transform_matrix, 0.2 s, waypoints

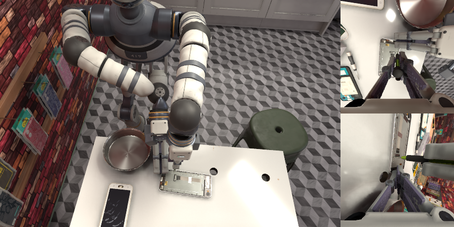R 579 156 23, 82 11 -55, 55 8 83, 0. L 584 201 89, -1 -4 -100, -99 -11 1, 10. Camera 891 196 745, -59 -3 -81, -8 100 2
right matrix: -0.138 0.549 0.824 0.579 0.990 0.079 0.113 0.156 -0.003 0.832 -0.555 0.023; gripper: 0.000
left matrix: 0.107 -0.994 -0.008 0.584 -0.993 -0.106 -0.043 0.201 0.042 0.012 -0.999 0.089; gripper: 0.010

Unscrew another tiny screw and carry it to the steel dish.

right matrix: -0.138 0.556 0.820 0.579 0.990 0.081 0.111 0.156 -0.005 0.827 -0.562 0.019
left matrix: -0.381 -0.925 -0.012 0.584 -0.923 0.381 -0.045 0.200 0.046 -0.006 -0.999 0.089; gripper: 0.000
